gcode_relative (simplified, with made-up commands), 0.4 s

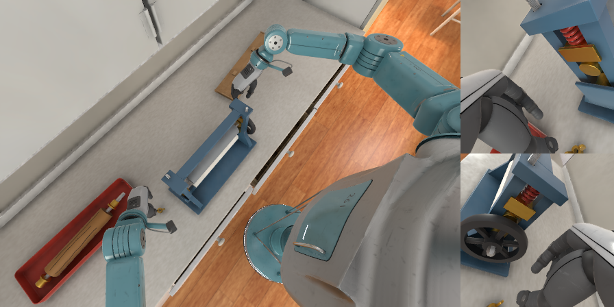R 534 -223 143, 0 1 -100, 40 92 0, 17, tips 15 24 124, 15 69 125, 6 43 74. L 529 249 132, 0 0 -100, -86 50 0, 17, tips 15 -24 124, 15 -70 125, 6 -43 74. Base. Camera 289 176 801, 21 -29 -93, -79 -61 1

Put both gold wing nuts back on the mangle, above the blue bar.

T1 G91 G1 X2.9 Y-9.0 Z-61.5 A-0.2 B-0.1 C15.7 S18.6
T1 M100 (thumb) 0.2 -1.6 0.1
T1 M100 (index) -0.2 1.5 0.0
T2 G91 G1 X3.1 Y9.2 Z-58.8 A0.0 B0.1 C-6.5 S18.2
T2 M100 (index) -0.3 -1.2 0.6
